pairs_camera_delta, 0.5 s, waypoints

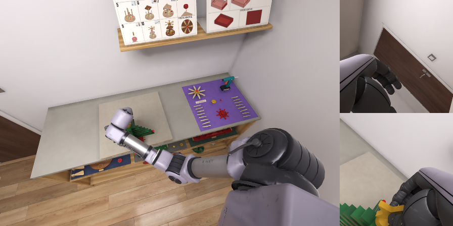R -256 52 787, 0 54 84, -39 -78 50, 4, tips 15 39 122, 21 57 124, 5 58 123, -12 43 55, -28 40 51. L -422 436 374, -64 16 75, 57 76 32, 42, tips 15 -18 124, 23 -76 125, 5 -75 125, -13 -76 122, -34 -76 109. Base. Head -60 58. Camera 994, 0 -54 -84

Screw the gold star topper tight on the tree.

R: position x=-1 y=+0 z=-1 rotation rx=+0.5 ry=+30.2 rz=+47.2 grip=-4 thumb thumb_x=+5 thumb_y=+29 thumb_z=-15 index index_x=-1 index_y=-14 index_z=-6 middle middle_x=+0 middle_y=-15 middle_z=-8 ring ring_x=+0 ring_y=+0 ring_z=+0 little little_x=+0 little_y=+0 little_z=+0 | L: position x=+0 y=+0 z=+0 rotation rx=+0.1 ry=+0.2 rz=+0.2 grip=+1 thumb thumb_x=+0 thumb_y=+0 thumb_z=+0 index index_x=+0 index_y=+0 index_z=+0 middle middle_x=+0 middle_y=+1 middle_z=+0 ring ring_x=+0 ring_y=+0 ring_z=+0 little little_x=+0 little_y=+0 little_z=+0 | base forward=+0 left=+0 turn_left=+0.0
